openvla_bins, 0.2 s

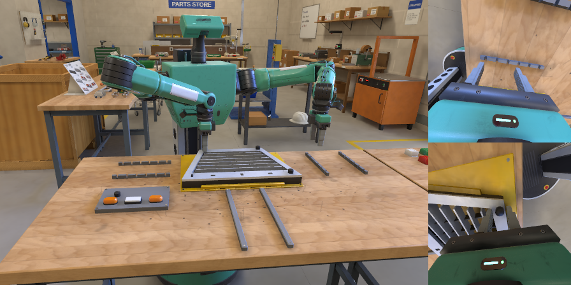R -41 20 1279, -1 94 34, -10 -34 93, 32. L 440 -10 1273, -1 94 34, 10 34 -94, 70. Base. Camera 509, 1 -94 -34

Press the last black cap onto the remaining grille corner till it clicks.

126 122 124 128 128 128 74 128 128 128 128 128 128 161 128 128 128
